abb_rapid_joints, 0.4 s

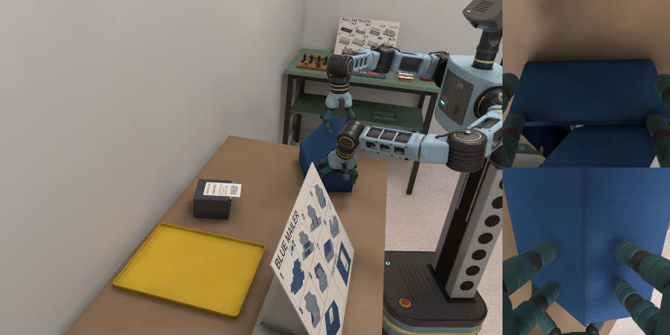R joints 98 -5 -88 48 100 -100 -127, 517 46 208, -10 -1 -100, -99 -3 10, 44, tips 18 -30 131, 19 30 131, -19 30 131, -19 -30 131. L joints 81 48 -90 86 -74 67 32, 529 158 81, 1 -44 -90, 100 -1 2, 104, tips 19 60 131, 19 -60 131, -19 -61 131, -19 61 131. Torso joints 664. Base. Camera 865 1384 795, -4 -87 -49, -100 2 4
T_ROB_R: MoveAbsJ [98.4,-5.5,-88.4,48.0,100.1,-99.6,-127.2], vmax, fine, tool0;
T_ROB_R: g_MoveTo 43.7;
T_ROB_R: Set_thumb [18.4,-30.0,131.2];
T_ROB_R: Set_index [18.6,29.9,130.8];
T_ROB_R: Set_middle [-18.6,29.7,131.2];
T_ROB_R: Set_ring [-18.6,-30.1,131.3];
T_ROB_L: MoveAbsJ [81.1,47.7,-90.3,85.8,-73.8,66.7,32.0], vmax, fine, tool0;
T_ROB_L: g_MoveTo 103.8;
T_ROB_L: Set_thumb [18.8,60.0,131.2];
T_ROB_L: Set_index [18.6,-60.0,131.2];
T_ROB_L: Set_middle [-18.6,-61.1,131.0];
T_ROB_L: Set_ring [-18.6,61.1,130.9];
Set_torso [664.4];
Set_base [0.0,0.0,0.0];

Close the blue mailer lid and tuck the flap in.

T_ROB_R: MoveAbsJ [96.7,4.3,-90.3,73.0,94.3,-91.6,-112.5], vmax, fine, tool0;
T_ROB_R: g_MoveTo 44.1;
T_ROB_R: Set_thumb [18.4,-30.2,131.2];
T_ROB_R: Set_index [18.6,30.3,130.8];
T_ROB_R: Set_middle [-18.6,30.4,131.1];
T_ROB_R: Set_ring [-18.6,-30.6,131.4];
T_ROB_L: MoveAbsJ [80.7,46.3,-91.3,85.0,-74.8,66.9,32.3], vmax, fine, tool0;
T_ROB_L: g_MoveTo 104.3;
T_ROB_L: Set_thumb [18.7,60.1,131.1];
T_ROB_L: Set_index [18.6,-60.2,131.4];
T_ROB_L: Set_middle [-18.6,-44.1,134.0];
T_ROB_L: Set_ring [-18.6,31.2,133.8];
Set_torso [663.5];
Set_base [0.0,0.1,0.0];
